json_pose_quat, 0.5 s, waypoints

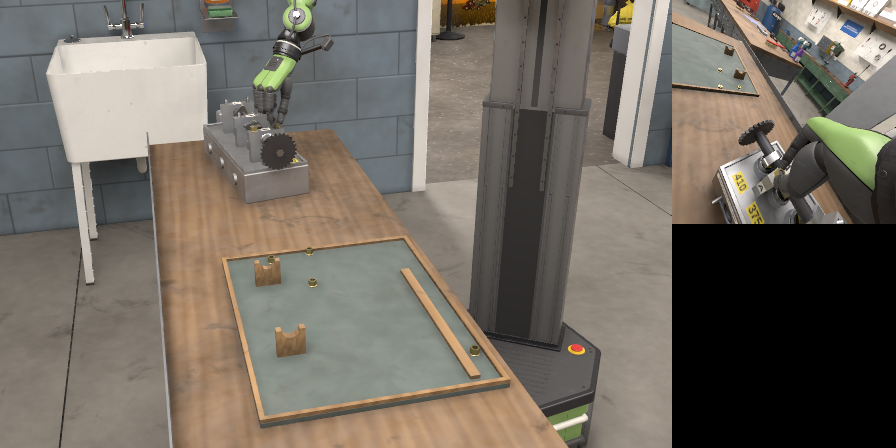R 418 -497 1019, 2 0 -100, 96 -27 2, 2, tips 14 35 124, 16 58 125, 7 45 69, -11 42 62. Base. Camera 1938 240 1562, -84 -33 -43, -36 93 -1
{"arm": {"position": [0.418, -0.497, 1.019], "rotation": [0.007, 0.797, 0.604, 0.006], "gripper": 0.002, "thumb": [0.014, 0.035, 0.124], "index": [0.016, 0.058, 0.125], "middle": [0.007, 0.045, 0.069], "ring": [-0.011, 0.042, 0.062]}, "base": [0.000, 0.000, 0.000]}

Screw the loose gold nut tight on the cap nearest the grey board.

{"arm": {"position": [0.419, -0.497, 1.019], "rotation": [0.006, 0.799, 0.602, 0.008], "gripper": 0.007, "thumb": [0.009, 0.032, 0.124], "index": [0.022, 0.061, 0.125], "middle": [0.007, 0.044, 0.068], "ring": [-0.011, 0.042, 0.061]}}
